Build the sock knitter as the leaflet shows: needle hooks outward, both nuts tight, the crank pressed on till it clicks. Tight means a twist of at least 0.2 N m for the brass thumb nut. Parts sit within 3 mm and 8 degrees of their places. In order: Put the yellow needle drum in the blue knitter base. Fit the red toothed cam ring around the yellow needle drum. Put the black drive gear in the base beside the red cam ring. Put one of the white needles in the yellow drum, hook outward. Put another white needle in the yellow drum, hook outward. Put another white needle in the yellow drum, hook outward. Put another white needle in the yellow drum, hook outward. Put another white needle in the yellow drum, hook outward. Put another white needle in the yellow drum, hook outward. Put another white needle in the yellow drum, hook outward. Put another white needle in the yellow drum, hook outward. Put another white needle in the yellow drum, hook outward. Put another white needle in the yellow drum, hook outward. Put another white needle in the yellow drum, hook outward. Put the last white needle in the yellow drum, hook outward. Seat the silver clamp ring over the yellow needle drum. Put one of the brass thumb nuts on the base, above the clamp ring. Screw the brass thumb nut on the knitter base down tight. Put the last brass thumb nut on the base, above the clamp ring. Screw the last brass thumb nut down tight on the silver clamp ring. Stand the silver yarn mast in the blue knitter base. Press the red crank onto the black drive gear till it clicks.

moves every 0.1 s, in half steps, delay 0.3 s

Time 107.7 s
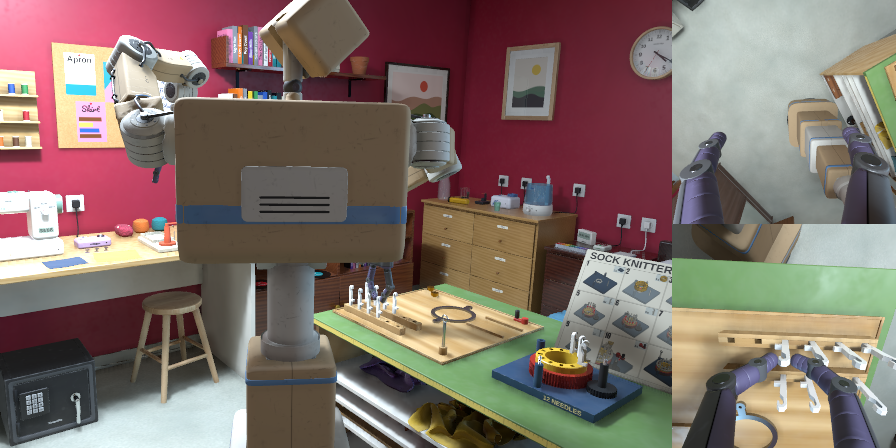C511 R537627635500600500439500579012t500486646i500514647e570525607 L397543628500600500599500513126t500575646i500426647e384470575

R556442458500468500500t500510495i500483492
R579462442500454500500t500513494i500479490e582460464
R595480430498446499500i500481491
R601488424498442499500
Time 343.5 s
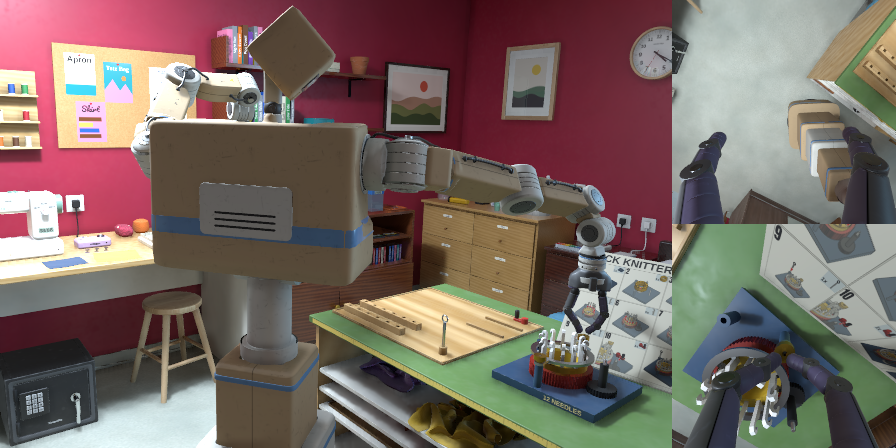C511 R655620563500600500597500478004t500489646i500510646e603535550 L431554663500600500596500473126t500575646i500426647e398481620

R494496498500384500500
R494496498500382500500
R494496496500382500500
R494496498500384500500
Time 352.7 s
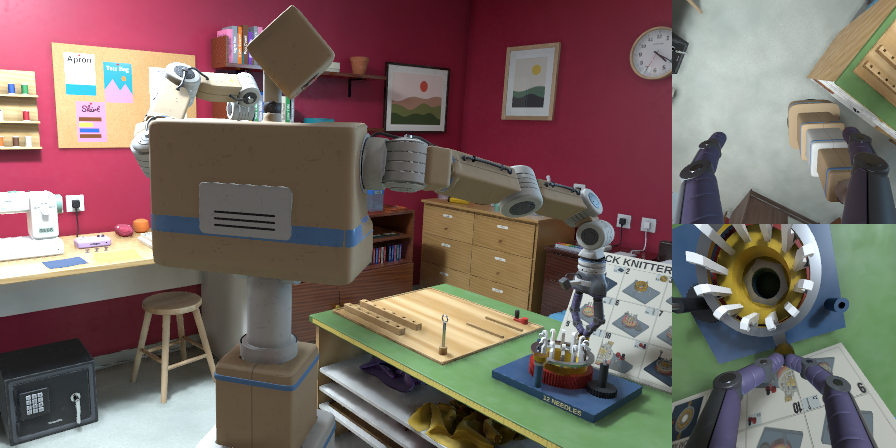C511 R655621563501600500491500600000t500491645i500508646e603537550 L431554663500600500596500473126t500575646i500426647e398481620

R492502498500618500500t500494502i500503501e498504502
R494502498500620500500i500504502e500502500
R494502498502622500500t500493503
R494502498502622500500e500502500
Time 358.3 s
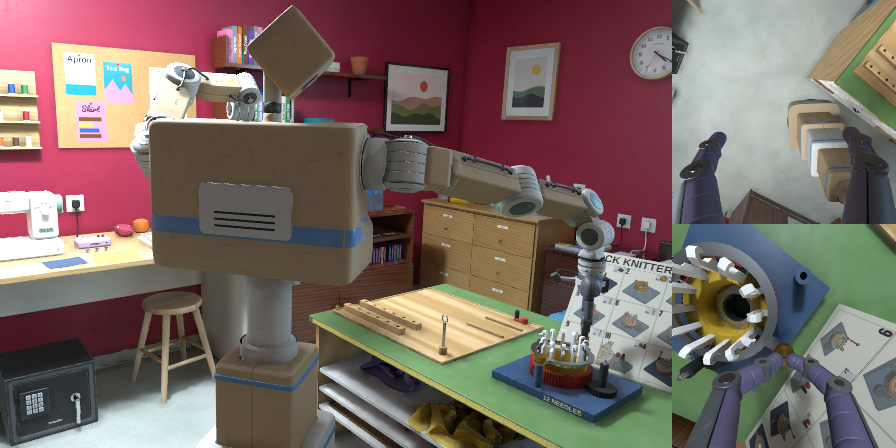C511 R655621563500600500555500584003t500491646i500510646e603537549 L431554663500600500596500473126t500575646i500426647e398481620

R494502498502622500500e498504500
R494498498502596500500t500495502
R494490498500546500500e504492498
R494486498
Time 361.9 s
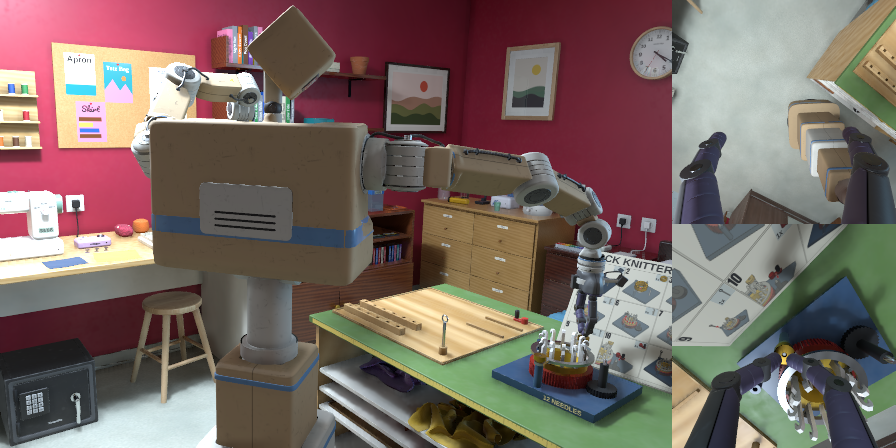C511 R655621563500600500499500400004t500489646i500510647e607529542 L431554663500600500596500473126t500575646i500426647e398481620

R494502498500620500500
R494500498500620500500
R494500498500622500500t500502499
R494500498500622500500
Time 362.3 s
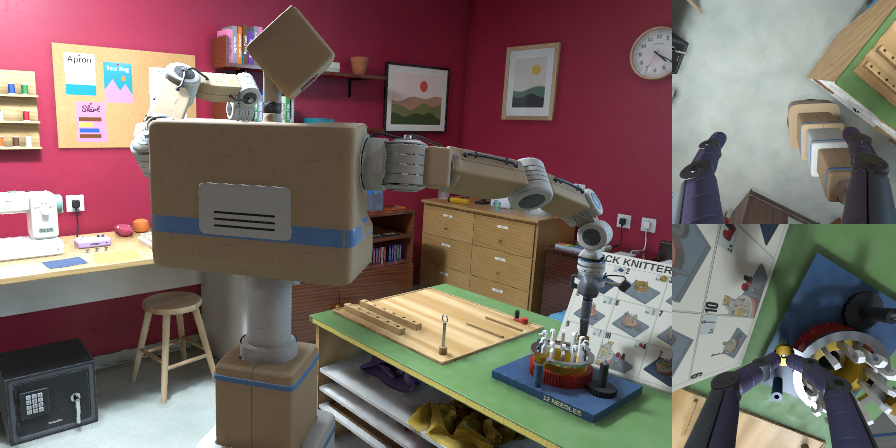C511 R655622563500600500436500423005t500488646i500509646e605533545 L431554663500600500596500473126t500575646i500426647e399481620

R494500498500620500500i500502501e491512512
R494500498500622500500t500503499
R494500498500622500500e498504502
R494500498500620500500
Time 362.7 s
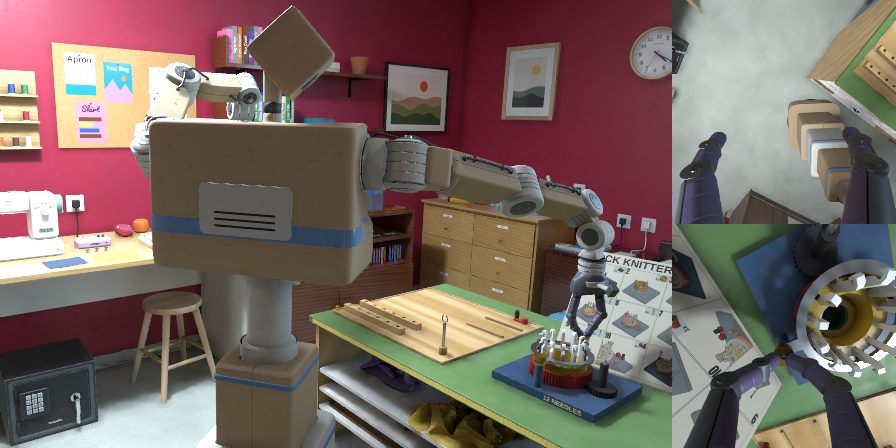C511 R655622563500600500400500502005t500488646i500509646e603537549 L431554663500600500596500473126t500575646i500426647e398481620

R494500498500620500500t500503499e500500500
R492500498500622500500t500503499
R492500498500620500500i500502502e498502500
R494500500500620500500t500504499
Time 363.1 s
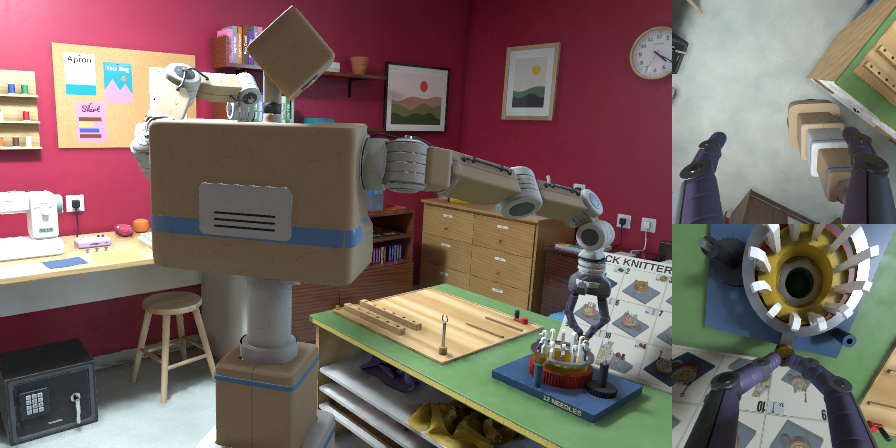C511 R655622563500600500440500580005t500488646i500510646e602537550 L431554663500600500596500473126t500575646i500426647e398481620

R494500500500618500500e498502500
R494500498500622500500i500503502
R494502498500620500500t500504498e500500496
R494502498500622500500t500504498
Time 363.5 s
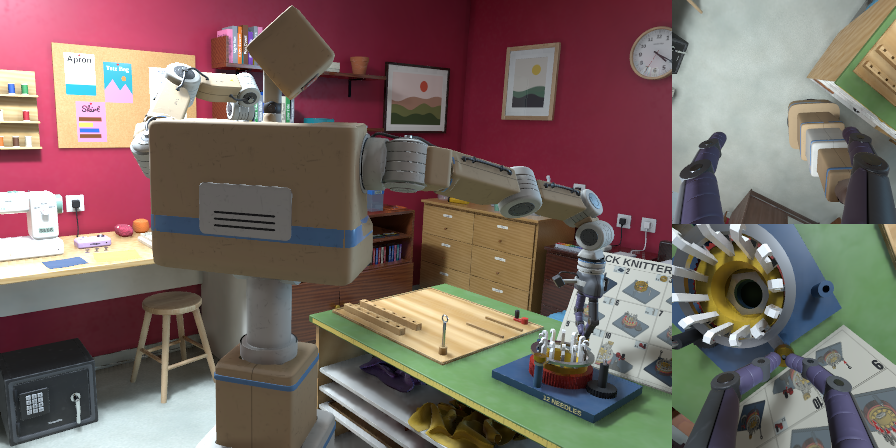C511 R655622563500600500525500597004t500488647i500509646e602537550 L431554663500600500596500473126t500575646i500426647e398481620

R494502498502620500500i500503502
R494502498500622500500
R496502498500620502500t500504498i500503502e502498496
R496498498500594500500
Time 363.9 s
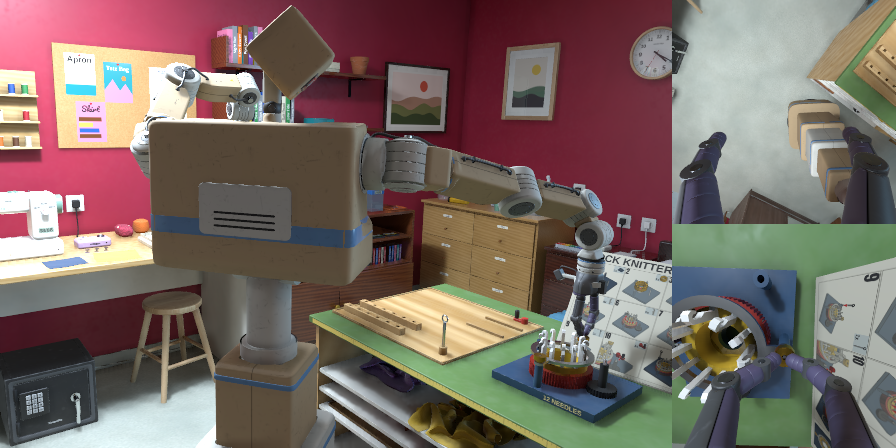C511 R655622563500600500591499541004t500489646i500510646e602537550 L431554663500600500596500473126t500575646i500426647e399481620

R494488496500548500500
R494486496t500501500
R494488498t500498501i500501500
Rt500497502i500498499
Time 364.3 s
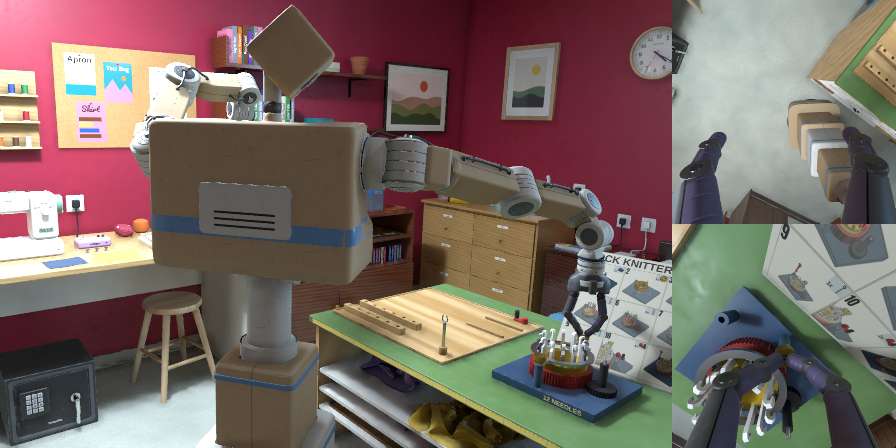C511 R655621563500600500598500479002t500492645i500511648e602537551 L431554663500600500596500473126t500575646i500426647e398481620

hold
Ri500498499
R494498498500474500500
R494498496500426500500
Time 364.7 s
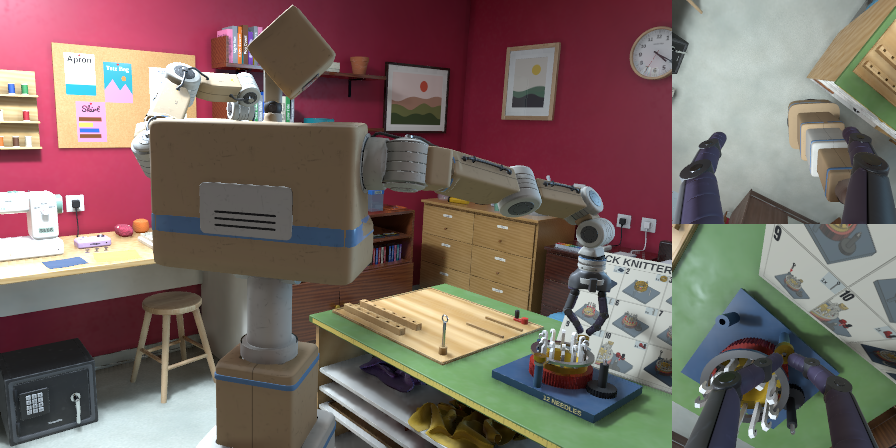C511 R655620563500600500597500478005t500490646i500511647e602537551 L431554663500600500596500473126t500575646i500426647e398481620

R494498496500394500500
R494496498502382498500
R494496498502380498500
R494496496500382500500
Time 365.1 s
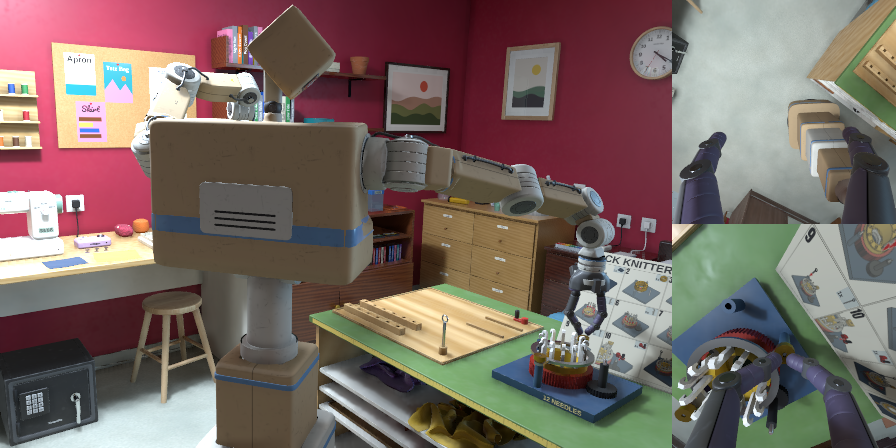C511 R655621563500600500597500524004t500489647i500510647e603535548 L431554663500600500596500473126t500575646i500426647e398481620

R492496498500384500500
R494496498500380500500
R494496498500384500500
R496496498500380498500e500498500
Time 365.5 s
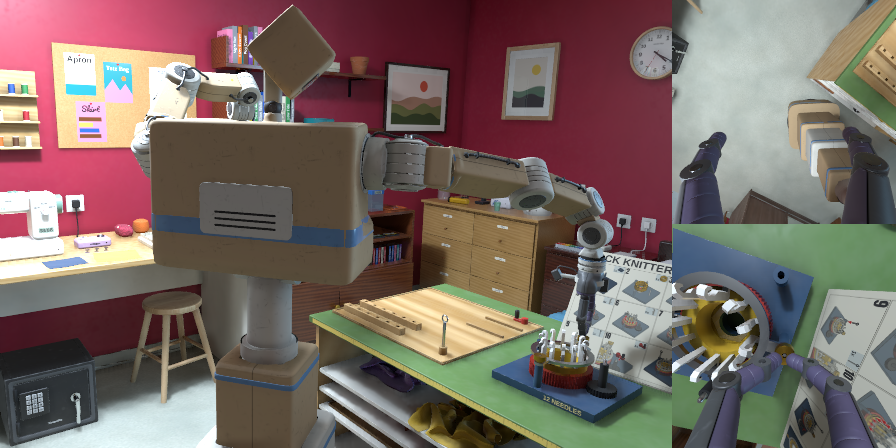C511 R655621563500600500540500592004t500489647i500510647e606530543 L431554663500600500596500473126t500575646i500426647e398481620

R496496498500382498500
R496496496500382500500e498504508
R496496498500380500500e496506510
R494496498500384498500e498508506
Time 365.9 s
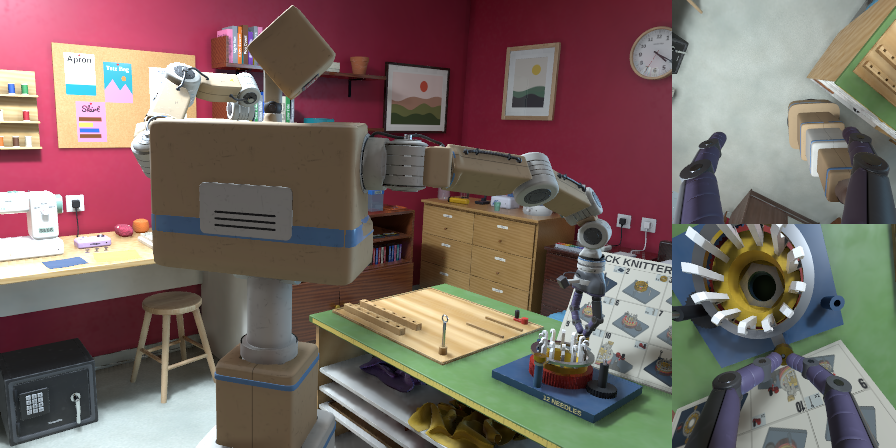C511 R655621563500600500455500589004t500489647i500510647e607528541 L431554663500600500596500473126t500575646i500426647e398481620

R494496498500382498500
R496496496500384500500e498504508
R496498498500406500500
R494504500500456500500e493514514
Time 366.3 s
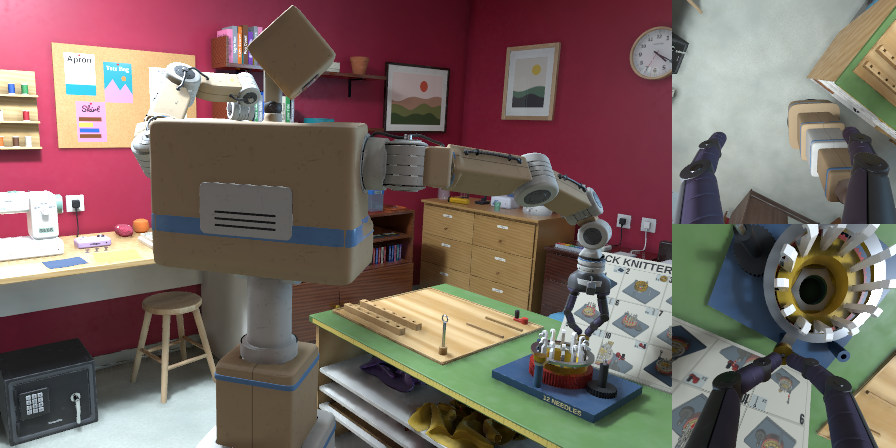C511 R655621563500600500402500520004t500489647i500510647e607529541 L431554663500600500596500473126t500575646i500426647e398481620

R494506498500516500500
R494504498500574500500
R494504496500610500500
R494504496500620500500t500499500
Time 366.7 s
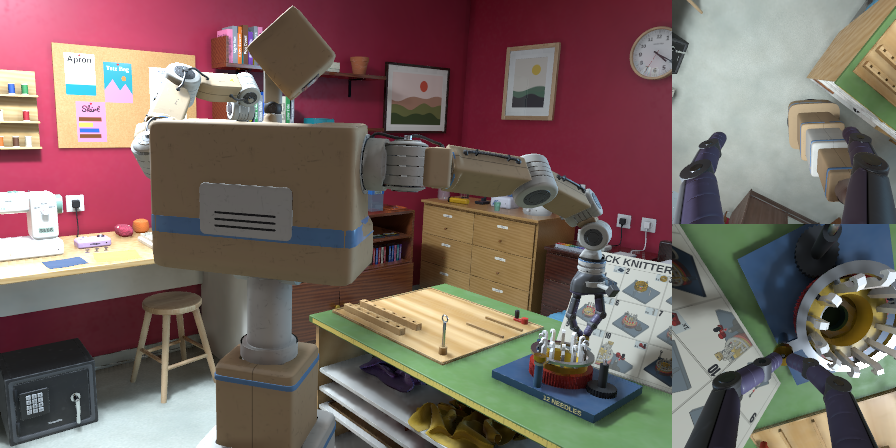C511 R655622563500600500401500485004t500490646i500510647e606530542 L431554663500600500596500473126t500575646i500426647e398481620

R494504496500622502500
R494504496500620502500t500499500
R492504496500622500500
R492504496500620500500
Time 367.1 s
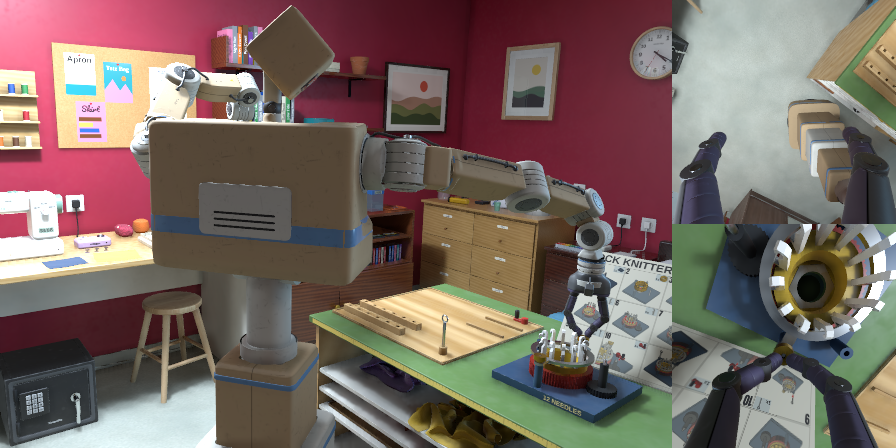C511 R655622564500600501423500564004t500490646i500510647e604535547 L431554663500600500596500473126t500575646i500426647e399481620

R492502496500622502500
R492502496500622502500e502498496
R494502496500622502500e502500498
R494502496500622500500e500502498
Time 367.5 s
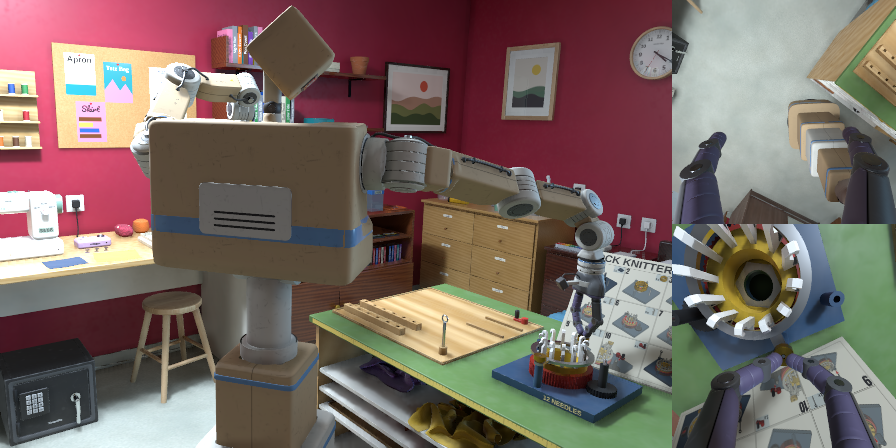C511 R655622563500600500501500600003t500490645i500510646e602537550 L431554663500600500596500473126t500575646i500426647e398481620

R494502496500620500500t500498501i500501500
R494502496500620500500
R494502496500622500500
R494502498500620500500i500501501e502498496
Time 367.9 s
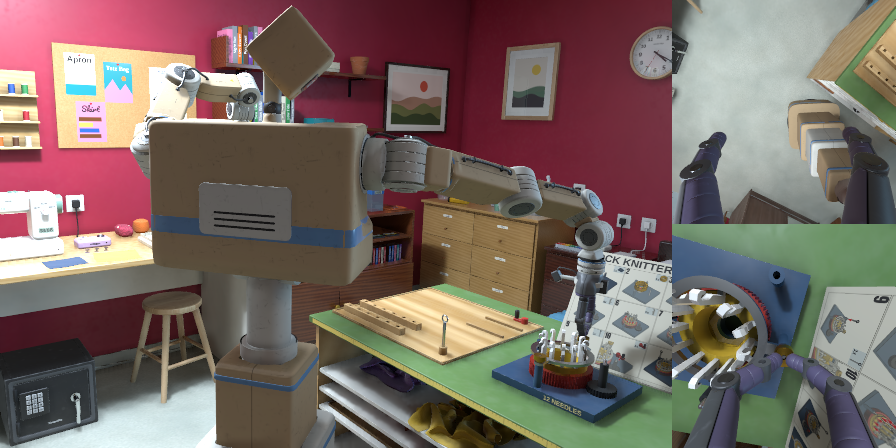C511 R655622563500600500579499561003t500490645i500510646e602537550 L431554663500600500596500473126t500575646i500426647e399481620

R494498500500594500500t500497502
R494490498500546500500t500496502e504490496
R494486498i500501501
Rt500499500
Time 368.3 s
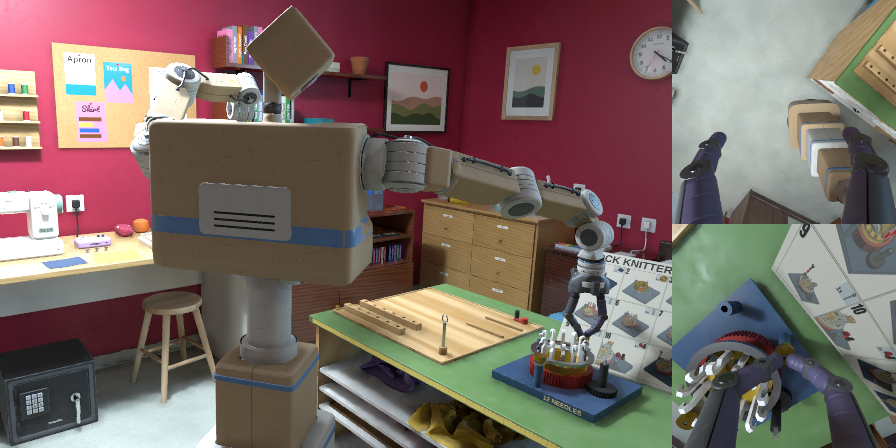C511 R655622563500600500599500484003t500490646i500510646e602537550 L431554663500600500596500473126t500575646i500426647e399481620

Rt500501500i500499500
Rt500502499
hold
R494496498502476500500t500489499i500511499
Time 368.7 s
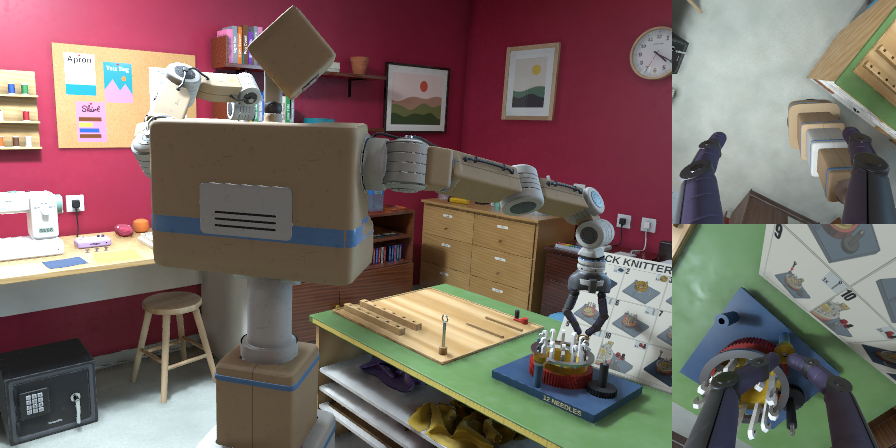C511 R655621563500600500598500478007t500488647i500511647e603536549 L431554663500600500596500473126t500575646i500426647e398481620

R494496498502434500500t500486500i500514500
R494496498500406500500t500488500
R494496496500396498500i500507500
R494494498500394498500
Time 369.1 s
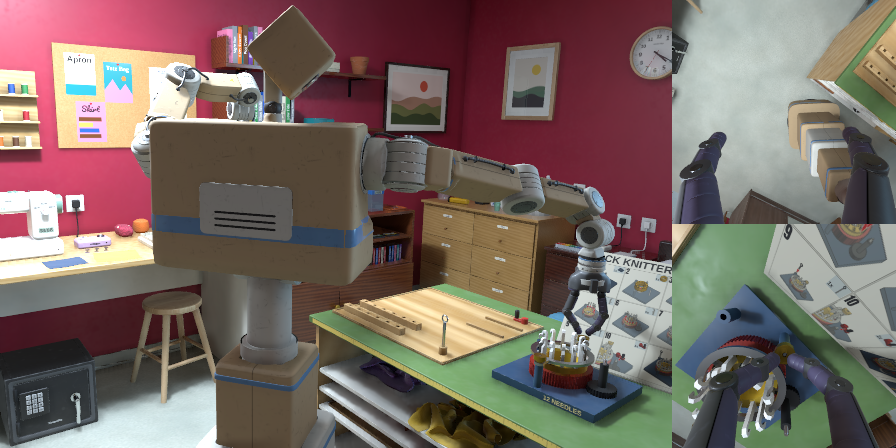C511 R655621563500600500600500501020t500481646i500517646e604534547 L431554663500600500596500473126t500575646i500426647e398481620

R494494498500394500500
R494496498500394500500
R494498498500392500500
R494496496500394500500
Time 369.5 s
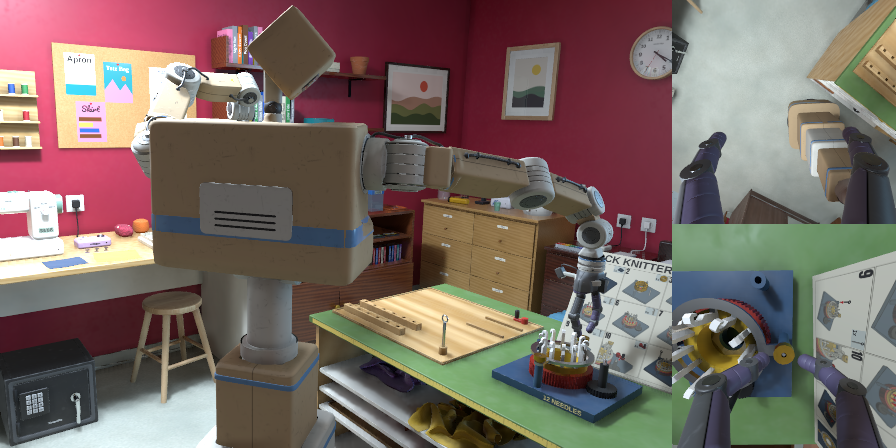C511 R655621563500600500569500573032t500475646i500524647e606531543 L431554663500600500596500473126t500575646i500426647e398481620

R496496498500394500500e498500506
R496496498500394498500e498508508
R496496498500396498500
R496496496500392500500e496504508
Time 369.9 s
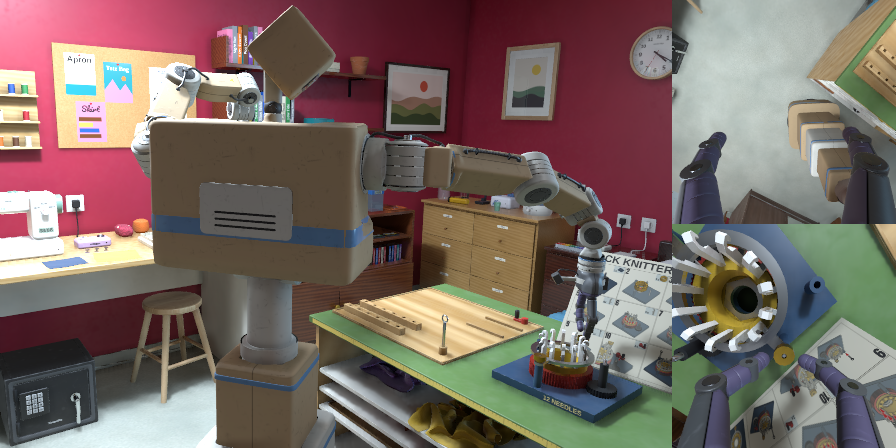C511 R655621563500600500493500600032t500475646i500524646e607529542 L431554663500600500596500473126t500575646i500426647e398481620

R496496498500394500500e495508512
R494496498500392500500e498506510
R494496498500394498500e498506504
R496500498500418498500
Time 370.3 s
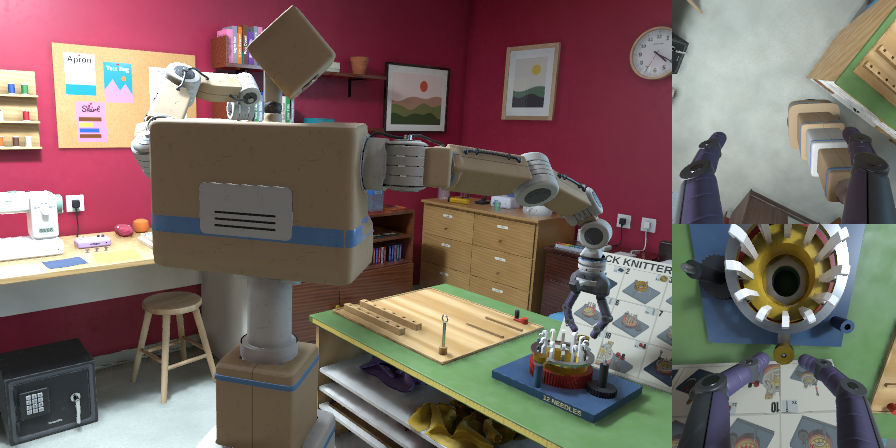C511 R655621563500600500424500564032t500475646i500524646e607529542 L431554663500600500596500473126t500575646i500426647e398481620

R496508496500462500500
R494514498500490500500
R494514500
R496508498
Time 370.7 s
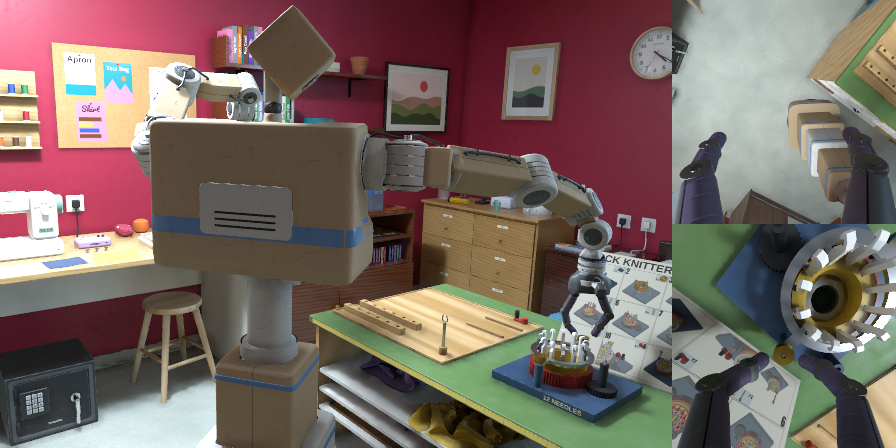C511 R655622563500600500401500513032t500475646i500524646e606530542 L431554663500600500596500473126t500575646i500426647e398481620

R496502498
hold
hold
hold
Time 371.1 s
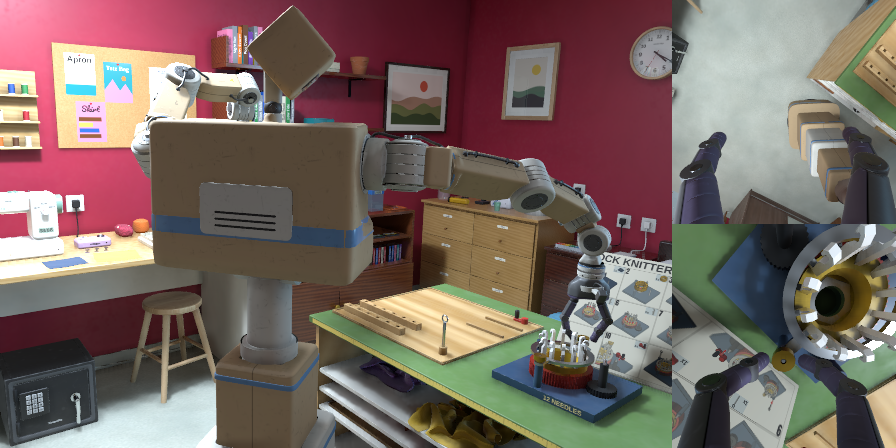C511 R655625563500600500401500512032t500475646i500524646e606532543 L431554663500600500596500473126t500575646i500426647e398481620

hold
hold
R496496496
hold
R496496498
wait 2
Rt500505500i500495500
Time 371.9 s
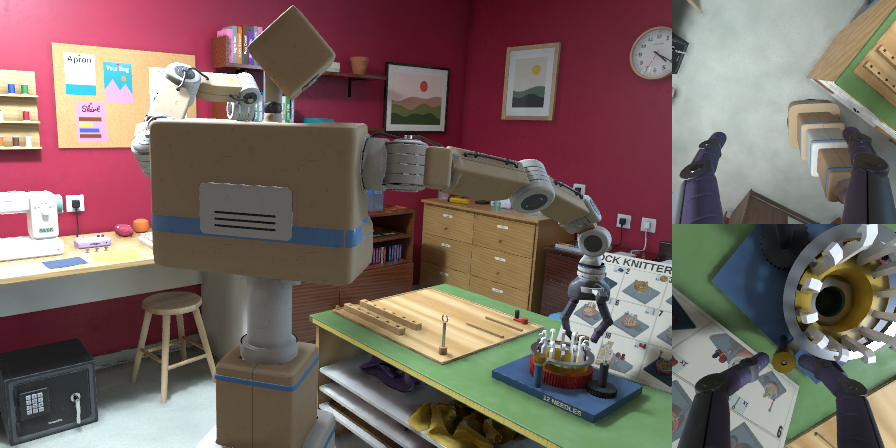C511 R655625563500600500401500512032t500475646i500524646e606533543 L431554663500600500596500473126t500575646i500426647e398481620

R494494498
Rt500505500
Rt500505500i500495500
Rt500505498i500493498
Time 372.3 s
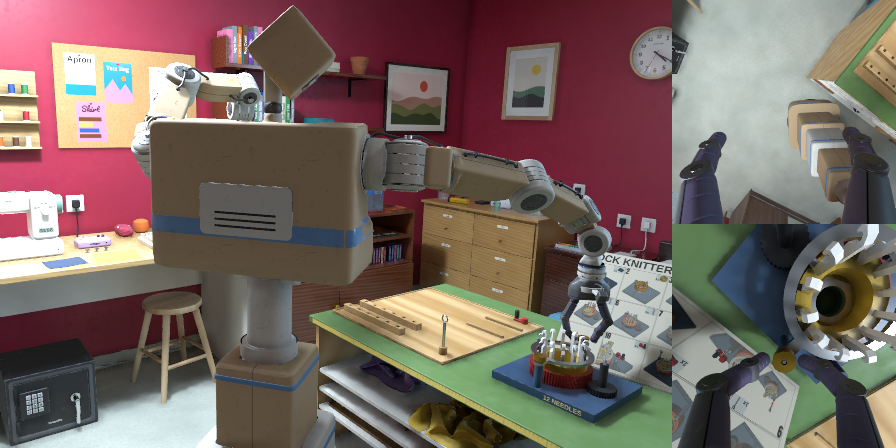C511 R655625563500600500401500512026t500479646i500521647e606533543 L431554663500600500596500473126t500575646i500426647e398481620

Rt500515494i500478491
Rt500524488i500466482
R494496498500504500500t500526487i500463479
R494496498500522500500t500526487i500463479
R494494498500544500500
R494494498500552500500i500464480
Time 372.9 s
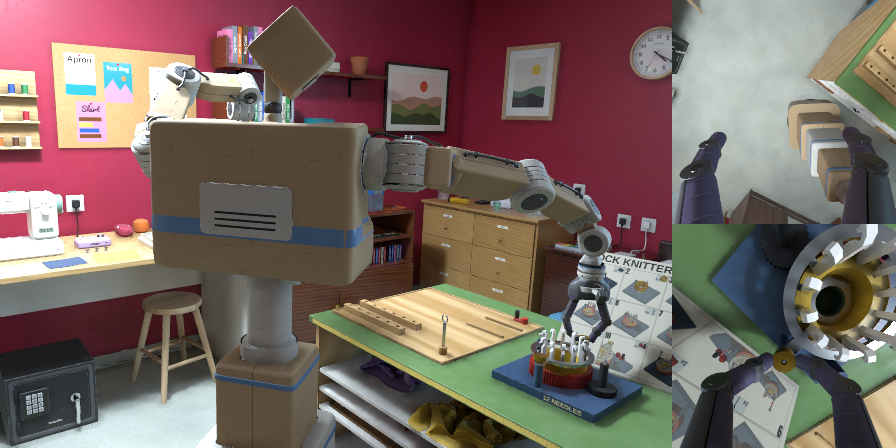C511 R655625563500600500401500513019t500482645i500518646e606533543 L431554663500600500596500473126t500575646i500426647e398481620

R494494498500554500500
R494494498500554500500
R494494498500554500500
R494494498500554498500
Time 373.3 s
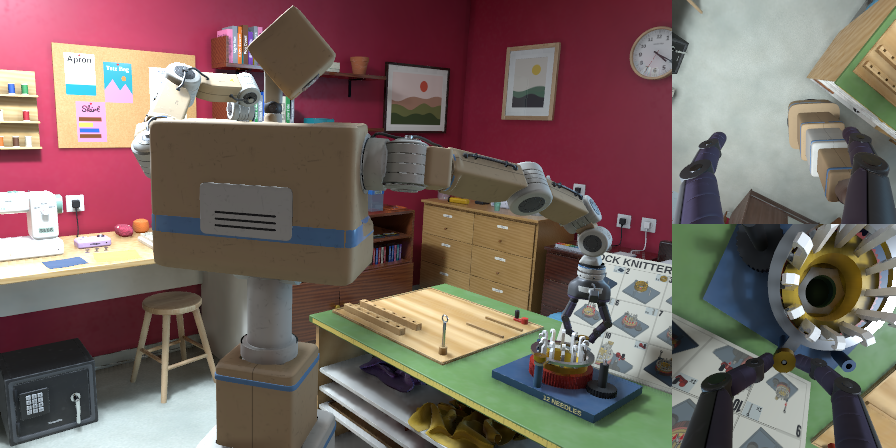C511 R655625563500600500410500543019t500482645i500517646e604535546 L431554663500600500596500473126t500575646i500426647e398481620

R494494498500554498500
R494494498500554500500
R494494498500550500500
R494494498500532500500
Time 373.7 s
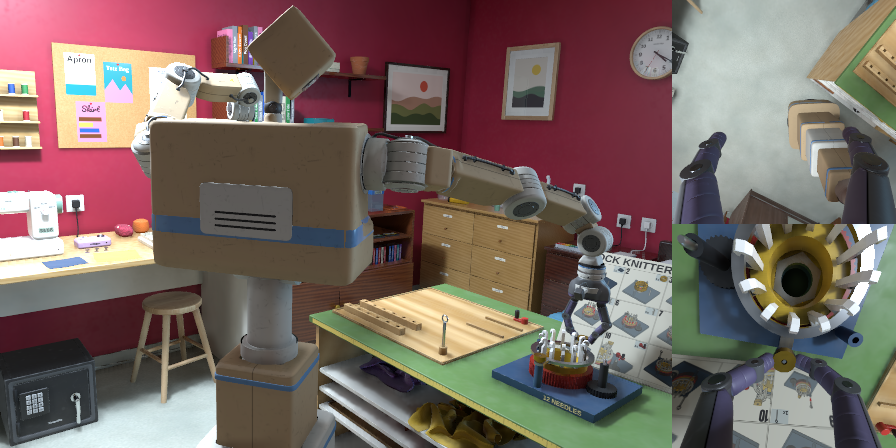C511 R655625563500600500435500576018t500482645i500517646e603538548 L431554663500600500596500473126t500575646i500426647e398481620

hold
hold
hold
hold
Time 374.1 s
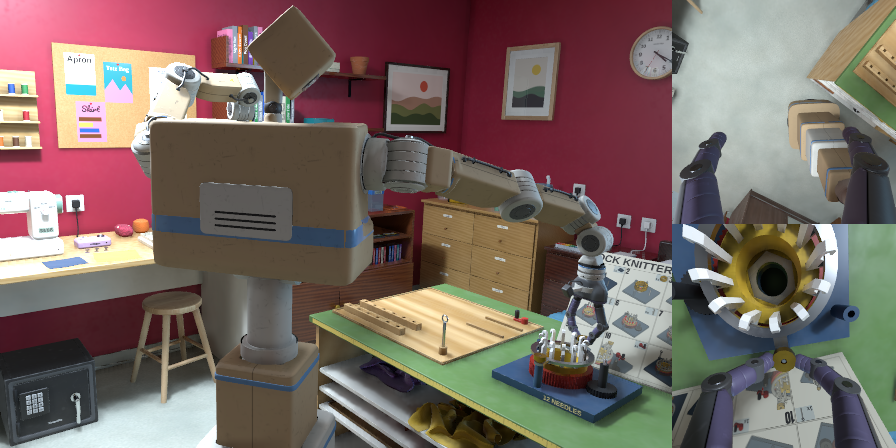C511 R655625563500600500459500591018t500482645i500517646e602539550 L431554663500600500596500473126t500575646i500426647e398481620

hold
R492494498
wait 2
R492494498500522500500
R492494498500542500500e502496498
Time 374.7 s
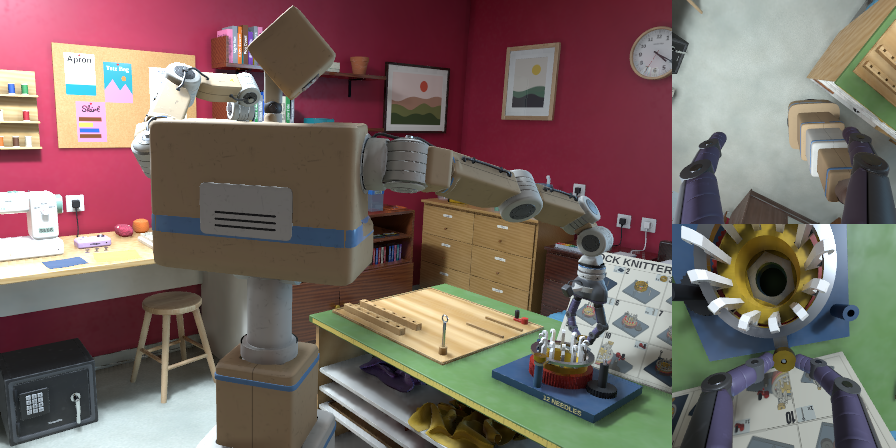C511 R655625563500600500458500591018t500482645i500517646e602539550 L431554663500600500596500473126t500575646i500426647e398481620

R492494498500548500500
R492494498500550500500
R492494498500550498500
R494494498502546498500
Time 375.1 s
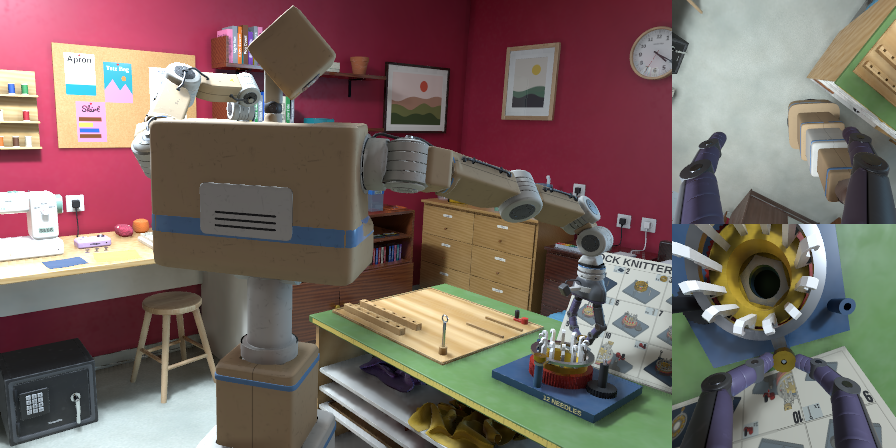C511 R655625563500600500477500597018t500482645i500517646e602538549 L431554663500600500596500473126t500575646i500426647e398481620

R494494498502530500500
Re504494494
hold
hold
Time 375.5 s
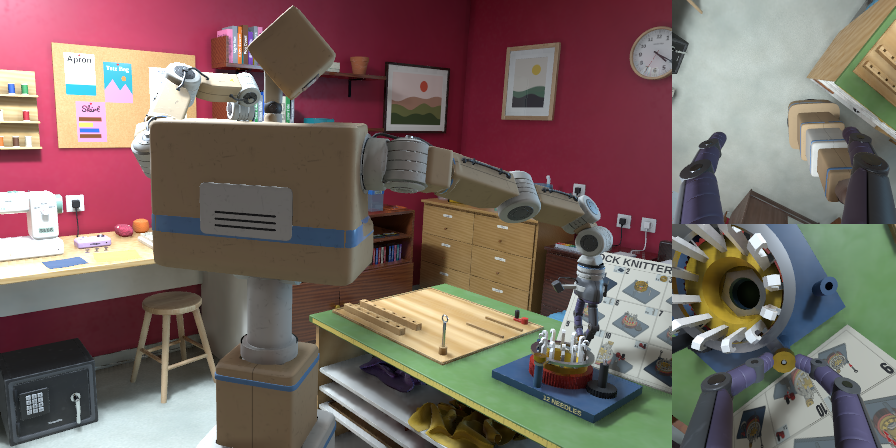C511 R655625563500600500510500600019t500482645i500517646e602540550 L431554663500600500596500473126t500575646i500426647e398481620

Rt500520491i500472486
Rt500507498i500490497
Rt500499500i500501500
Rt500497500i500503500
Rt500496500i500505500
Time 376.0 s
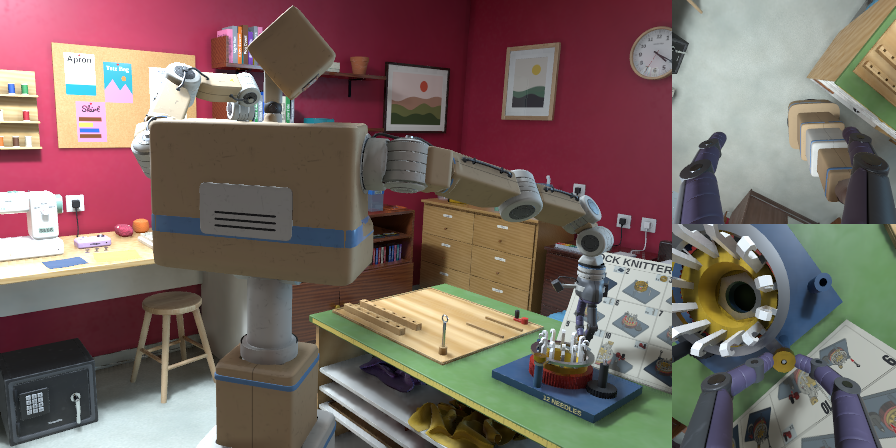C511 R655625563500600500512500599019t500482645i500517646e602539549 L431554663500600500596500473126t500575646i500426647e398481620

Rt500493500i500508500
Rt500492500
Rt500496500
Ri500502500
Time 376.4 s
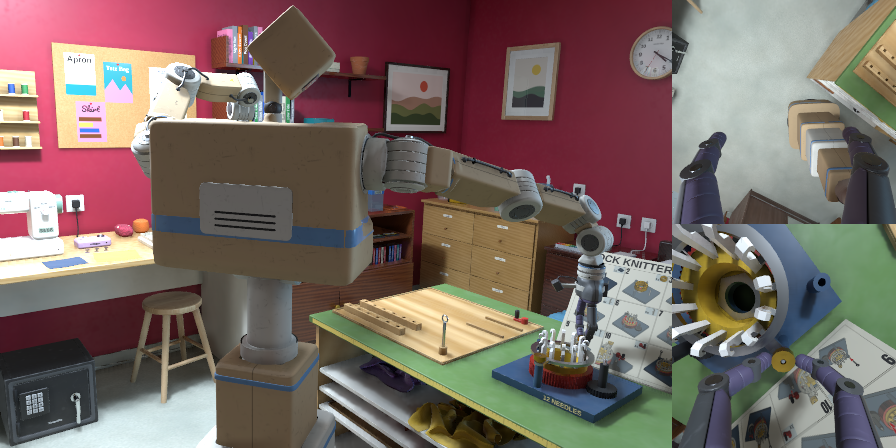C511 R655625564500600501512499599027t500477646i500521646e602539549 L431554663500600500596500473126t500575646i500426647e398481620

hold
R494490498
R494470498
R492448496e517458483
R480430499500498500500e535434446
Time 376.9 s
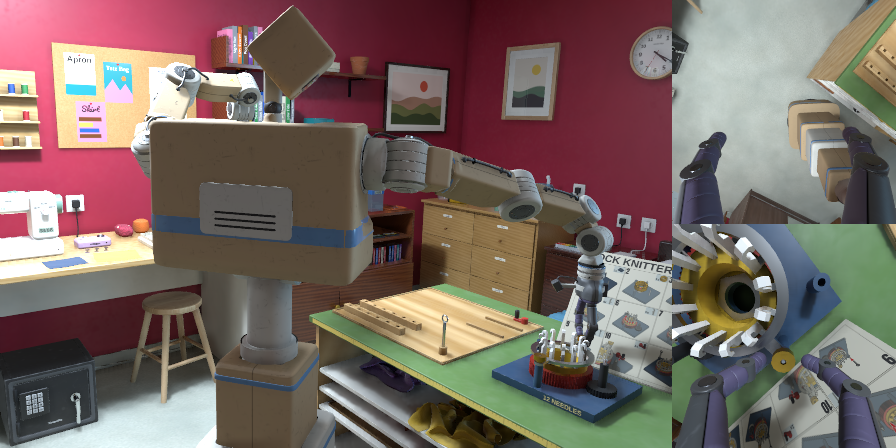C511 R655625563500600500513500599038t500472646i500527646e602538550 L431554663500600500596500473126t500575646i500426647e398481620

R470418503500494500500e536428418
R450442508498486500500e524450419
R423478514498480502500e511482432
R407498519500476502500e507500448 Le510504500
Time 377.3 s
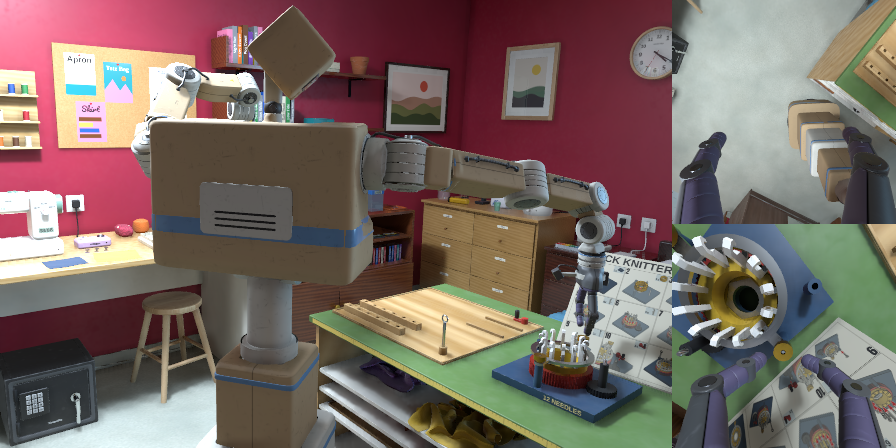C511 R653613564500600501512499599038t500472646i500527646e608526538 L431554663500600500596500473126t500575646i500426647e398481620

R397504523500472502500e502502466
R387506526500470502500
R378510530500468502500
R380508528500468504500
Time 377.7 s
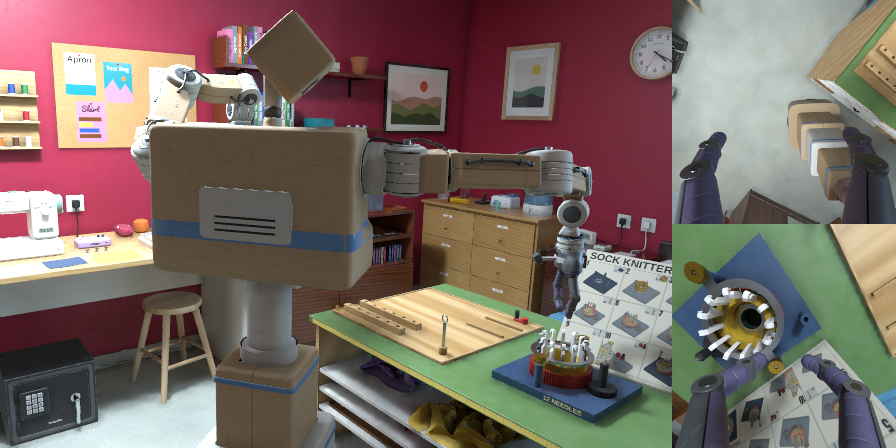C511 R638609568501600500496500600038t500472646i500527646e610523524 L431553663500600500596500473126t500575646i500426647e399481620

R380508528500468504500
R380510530500468504500
R380510528500468504500e495500556
R380508528500468504500e491490570
